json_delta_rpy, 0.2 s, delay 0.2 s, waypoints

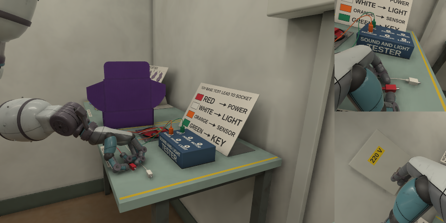R 691 -4 613, 68 72 -9, 73 -69 0, 119, tips 21 -13 152, 30 130 154, 6 130 155. L 639 72 0, 32 -61 -73, -89 -45 0, 11, tips 25 -34 133, 26 -77 135, 9 -54 93. Camera 569 -519 335, 28 93 -25, 96 -29 1

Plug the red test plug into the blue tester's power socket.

{"right": {"position": {"x": 0.9, "y": -0.8, "z": -0.7}, "rotation": {"roll": 0.0, "pitch": 0.1, "yaw": 0.0}, "thumb": {"thumb_x": -0.1, "thumb_y": 0.0, "thumb_z": 0.0}}, "left": {"position": {"x": 0.1, "y": 0.1, "z": -2.1}, "rotation": {"roll": 0.0, "pitch": 0.2, "yaw": -0.7}, "grip": 0.01, "thumb": {"thumb_x": -0.9, "thumb_y": -5.0, "thumb_z": 0.1}, "index": {"index_x": 0.6, "index_y": 8.2, "index_z": 0.0}, "middle": {"middle_x": 0.0, "middle_y": -0.1, "middle_z": 0.2}}}
